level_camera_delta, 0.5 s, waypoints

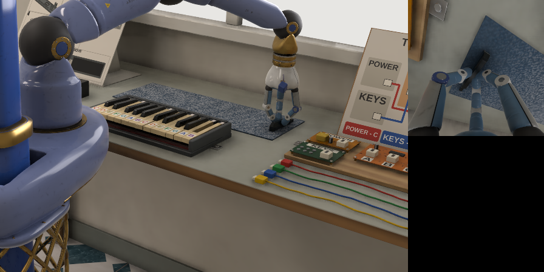R 229 584 1697, 1 100 1, -81 0 59, 4, tips 0 -17 146, 5 4 146, -6 4 145. Base. Camera 611, 2 35 94, 100 -5 0

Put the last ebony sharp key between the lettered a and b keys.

R498470499500500500514t500523487i476484478m524484479 B500500500
